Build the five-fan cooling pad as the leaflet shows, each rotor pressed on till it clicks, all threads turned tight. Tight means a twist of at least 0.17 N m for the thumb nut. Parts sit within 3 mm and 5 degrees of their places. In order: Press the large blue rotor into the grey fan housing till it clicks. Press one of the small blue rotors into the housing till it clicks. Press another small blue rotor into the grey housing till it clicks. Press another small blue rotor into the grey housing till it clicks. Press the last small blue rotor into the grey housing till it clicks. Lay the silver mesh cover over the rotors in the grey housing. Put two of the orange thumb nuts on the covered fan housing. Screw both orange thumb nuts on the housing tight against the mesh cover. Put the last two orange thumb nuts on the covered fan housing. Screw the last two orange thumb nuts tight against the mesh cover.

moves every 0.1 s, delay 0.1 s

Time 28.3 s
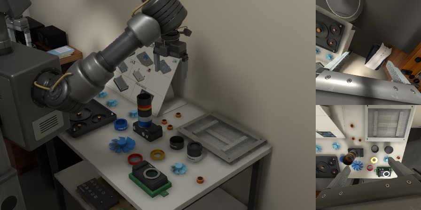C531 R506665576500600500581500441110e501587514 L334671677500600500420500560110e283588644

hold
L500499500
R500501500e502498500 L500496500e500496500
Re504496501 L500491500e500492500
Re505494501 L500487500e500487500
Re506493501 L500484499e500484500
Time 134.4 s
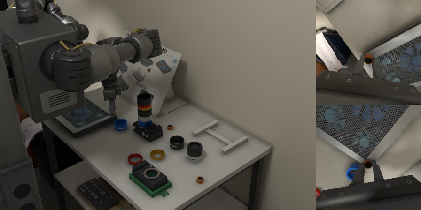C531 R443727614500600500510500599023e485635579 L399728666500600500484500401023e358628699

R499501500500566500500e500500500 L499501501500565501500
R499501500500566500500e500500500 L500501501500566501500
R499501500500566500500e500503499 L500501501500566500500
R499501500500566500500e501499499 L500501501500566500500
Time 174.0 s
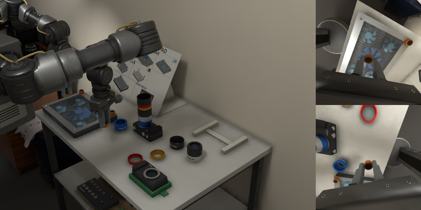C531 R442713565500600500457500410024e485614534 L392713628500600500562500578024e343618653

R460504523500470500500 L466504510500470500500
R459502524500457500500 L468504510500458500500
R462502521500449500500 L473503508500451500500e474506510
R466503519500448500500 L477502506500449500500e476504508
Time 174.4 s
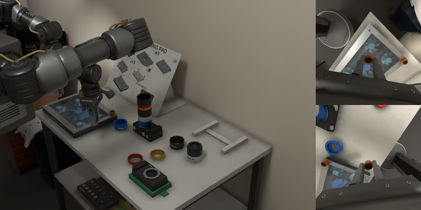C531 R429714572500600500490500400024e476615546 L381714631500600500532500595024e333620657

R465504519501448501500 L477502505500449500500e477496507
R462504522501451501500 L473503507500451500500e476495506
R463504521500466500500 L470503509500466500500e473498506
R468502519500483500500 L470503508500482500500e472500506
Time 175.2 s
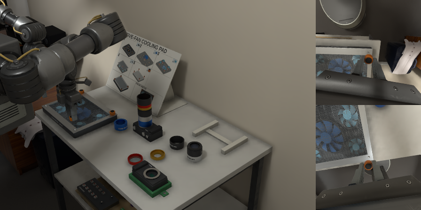C531 R406717584500600500568500427024e455617564 L363717635500600500452500588024e316621661

R501502500
L499501500
hold
R500500499
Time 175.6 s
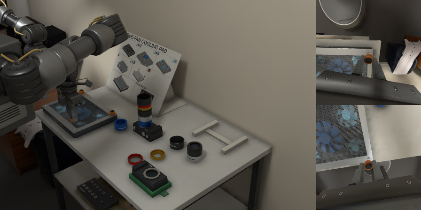C531 R406718584500600500568500427024e455618564 L363718635500600500452500588024e316622661

hold
hold
hold
R500500499 L500500500
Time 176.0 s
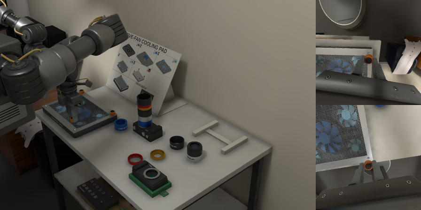C531 R407718584500600500568500427024e455618564 L364718635500600500452500588024e316622661

hold
hold
hold
hold
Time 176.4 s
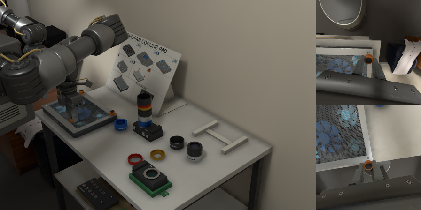C531 R407718584500600500568500427024e456618564 L364718635500600500452500588024e316622661

R500508500500495500500 L500508501500494500500
R500515500500489500500 L501515501500489500500
R501520500500486500500 L501519501500485500500
R501517501500486500500 L502517501500486500500
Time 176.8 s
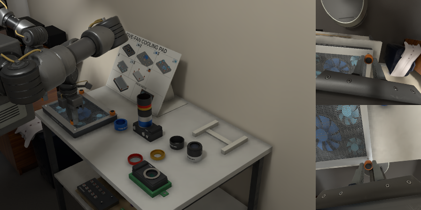C531 R407722583500600500574500433024e455620565 L364722635500600500444500583024e316624661

R501514501500491500500e495506503 L500514501500491500500
R500511500e497505503 L500511500500496500500
R500507500 L499507500
R499505500 L500505499
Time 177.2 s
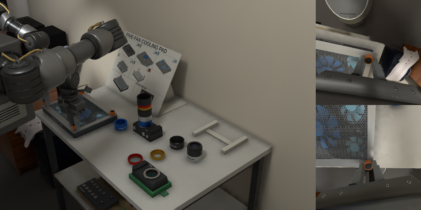C531 R407727584500600500581500441024e454623565 L364727636500600500436500577024e317628660

R500504500 L501504500
R500503499 L501503500
L500501500
R500500499
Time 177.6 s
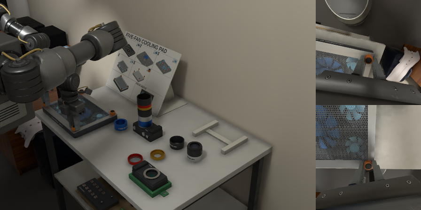C531 R407728584500600500580500441024e454625566 L364728636500600500436500577024e317629660

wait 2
R500500499500524500500 L500500499500524500500
R500500499500548500500 L501500499500548500500
R500500499500564500500 L501500498500563500500e505492500
R501500499500567500500 L500500498500564500500
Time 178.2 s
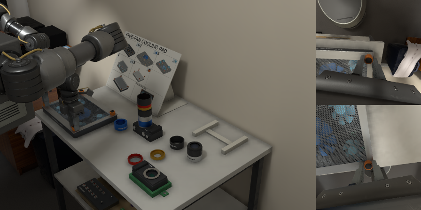C531 R407728584500600500561500421024e455626565 L364728635500600500459500591024e318629660

R500500498500567500500 L500500498500564500500
R500500498500566500500 L499500498500565500500e505492499
R500500498500566500500 L499500498500565500500
R500500499500566500500e502506498 L498500498500565500500
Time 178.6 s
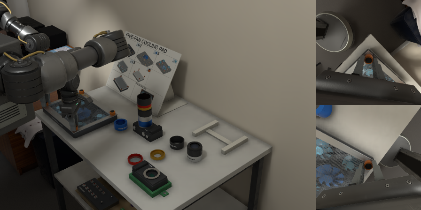C531 R407728584500600500478500402024e457632563 L364728635500600500542500591024e320626660

R500500499500566500500e499498501 L498500498500564500500
R500500499500566500500 L498500498500564500500
R500500499500567500500e500499500 L498500498500565500500
R500500499500567500500e499497501 L497500499500566500500e497502502
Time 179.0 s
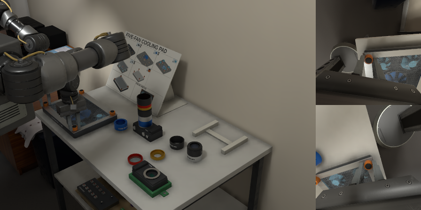C531 R407728584500600500417500445024e457633563 L364728634500600500593500538024e321624660

R500500499500566500500 L497500499500565500500
R499500499500567500500e501504499 L497500500500565500500
R499500500500566500500e500500500 L498500501500565500500
R499500500500566500500 L498500502500565500500e496503502
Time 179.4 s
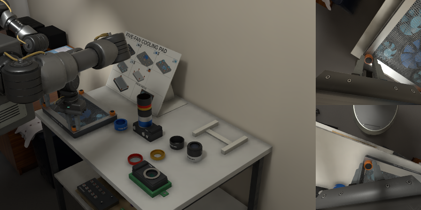C531 R407728583500600500408500539024e457633563 L363728634500600500584500445024e320624660

R499500500500566500500e499499501 L498500502500565500500
R499500500500567500500e499498501 L498500502500565500500
R500500500500567500500 L499500503500565500500
R500500500500566500500e501503499 L499500503500564500500e498501501
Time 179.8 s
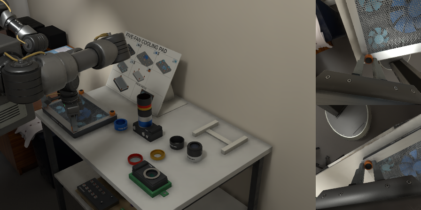C531 R406728584500600500471500596024e457633563 L363728635500600500513500401024e320623660

R500500500500566500500e499498501 L500500503500565500500e496506501
R500500501500566500500 L500500503501565500500
R500500501500566500500e500499500 L501500502501565500500
R501500501500567500500e500499500 L501500502501565500500
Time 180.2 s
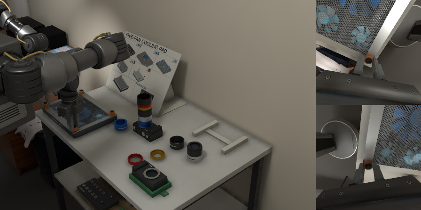C531 R406728584500600500555500584024e457633563 L363728635500600500434500425024e319624660

R501500500500567500500e500499500 L502500502500565500500
R501500500500563500500 L502500501500562500500
R501500500500542500500 L501500501501541500500
R501500500500520500500 L501500501501519500500
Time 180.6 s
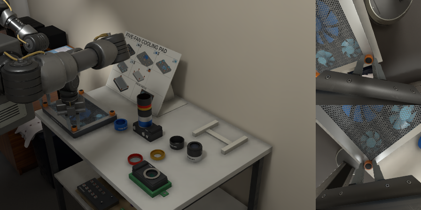C531 R406729584500600500599500513024e457634563 L363728636500600499400500500024e321622660

hold
hold
hold
R501500500500495500510 L500500501500495500510
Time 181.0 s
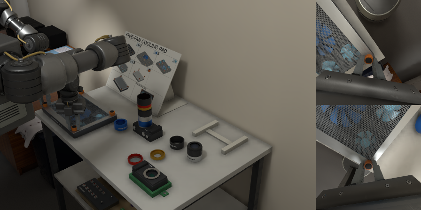C531 R406729584500600500600500495024e457635562 L363728636500600500401500517024e322621660

R501500500500487500507 L500500501500488500507
R501500500500468500500 L500500501501468500500
R500500500500449500500e498489503 L500500499501449500500
R500500500500436500500 L500500498500437500500
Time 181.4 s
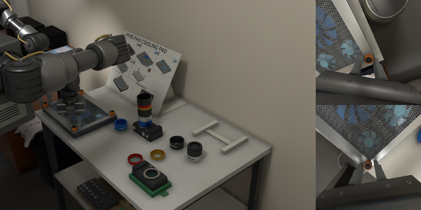C531 R407729584500600500598500521031e457635563 L363729636500600500400500490031e321622660

R500500500500433500500 L499500497500433500500e497507501
R499500499500433500500 L500500498500433500500
R500499499500433500500e494486505 L500499498500433500500
R500500499500434500500 L500500499500434500500
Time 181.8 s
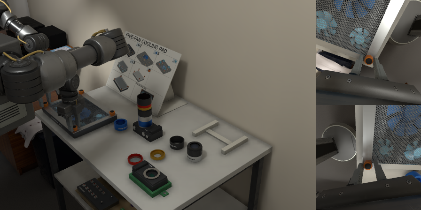C531 R407729584500600500556500583031e456630564 L363729635500600500435500424031e320625660

R500499500500434500500e494484505 L500500499500433500500e496505501
R499500500500433500500 L500500500500433500500
R500499500500433500500 L500499500500433500500
R500500499500433500500e494485504 L500500500501433500500
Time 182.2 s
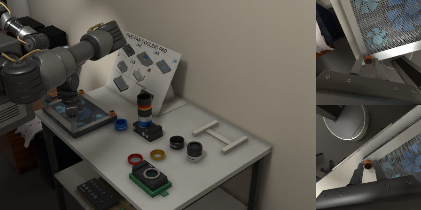C531 R406729584500600500461500592031e453624566 L363728635500600500528500404031e318627660

R501500500500434500500 L500500500501433500500
R500500500500433500500 L500500500500433500500e497506500
R500500500500433500500e498497501 L500500500500433500500
R500499500500433500500 L500500500500433500500
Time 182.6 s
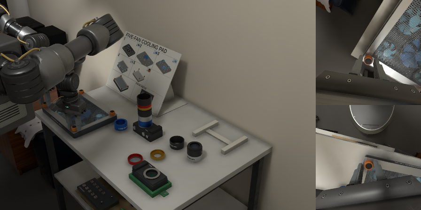C531 R407729584500600500404500529031e450619567 L363729635500600500592500460031e317630660

R500500500500433500500e502502499 L500500500500433500500
R500500500500433500500e502502499 L500500499500433500500
R500500500500434500500 L500500499500433500500
R500500500500434500500e502502499 L500500500500434500500e498504500
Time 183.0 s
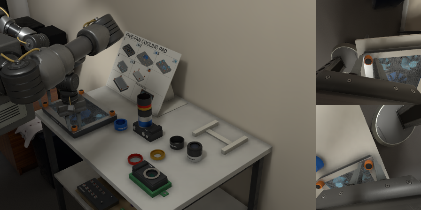C531 R407729584500600500417500444031e451620567 L363729635500600500589500546031e315633660

R500500500499434500500 L500500500500434500500
R500500499499434500500e502504499 L500500500500433500500
R500500500500437500500 L500500499500437500500e502497500
R500500500500457501500 L500500500500457500500
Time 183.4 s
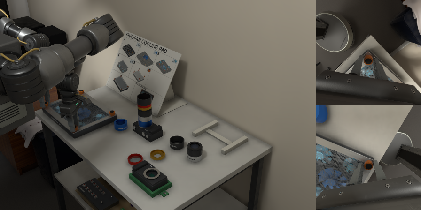C531 R407729584500600500489500401031e450619568 L363729635500600500521500598031e315635660

L501499500500481500500
R500500499500496500500 Le502496500
R500500499
hold
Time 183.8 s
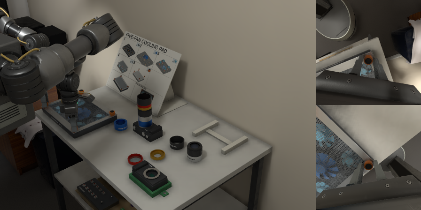C531 R407729584500600500517500401031e450619567 L364728635500600500494500600031e315633660

hold
R500500500500505500469 L500500500500504500469
R500500500500512500500 L500500500500512500500
R500500500500532500500 L499500500500532500500
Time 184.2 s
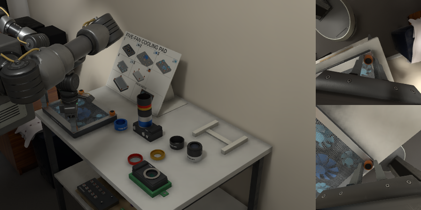C531 R407729583500600500513500401030e450619567 L364729635500600500497500600024e316633660

R500500500500551500500 L499500500500552500500
R500500500500564500500 L499500500500564500500e502494500
R500500500500567500500 L499500500500568500500
R500500501500567500500 L499500501500568500500
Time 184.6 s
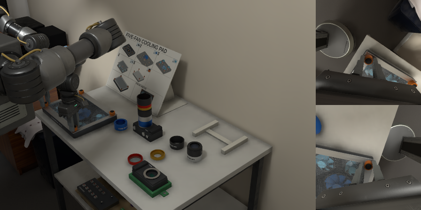C531 R406729583500600500449500414023e452623566 L364729635500600500560500580023e316632660

R500500501500566500500 L499500501500567500500e505492499
R500500501500566500500 L499500501500567500500
R500500501500567500500 L500500501500568500500
R501500501500567500500 L500500500500568500500
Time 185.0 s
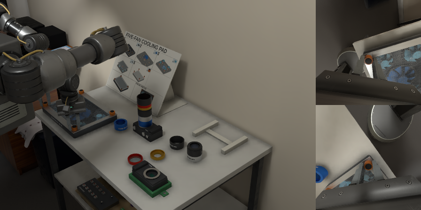C531 R406729584500600500401500484023e455628565 L363729635500600500600500504023e317629660

R501500500500567500500e504511496 L500500500501567500500e506491500
R501500500500567500500 L500500500501567500500
R500500500500567500500e501503499 L500500501500567500500
R501500500500566500500e500499500 L500500501500567501500
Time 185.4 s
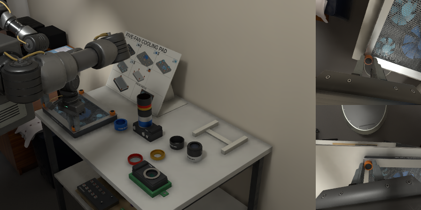C531 R406729584500600500425500566023e457633563 L363729635500600500566500425023e319626660

R501500500500566500500 L500500501501567500500
R501500500500566500500e501502499 L500500500501567500500
R501500499500567500500e499497501 L500500500501568500500e500501501
R501500499500567500500 L500500500500568500500
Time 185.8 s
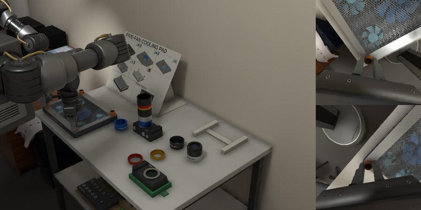C531 R406729584500600500503500600023e457634563 L363729635500600500484500401023e320623660

R501500499500567500500e500500500 L500500500500568500500
R501500498500567500500e500499500 L500500500501567500500
R501500498500566500500 L500500499501567500500e498504501
R501500498499567500500 L500500499500567500500
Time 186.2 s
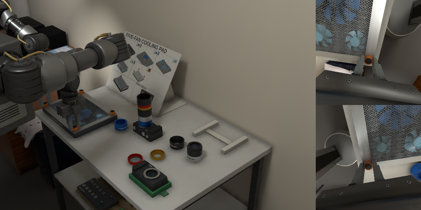C531 R407729584500600500572500570023e457633563 L363729635500600500419500441023e321623660

R500500498499562500500e502505498 L500500500500563500500
R500500498500542500500 L500500500500543500500
R500500498500519500500
hold
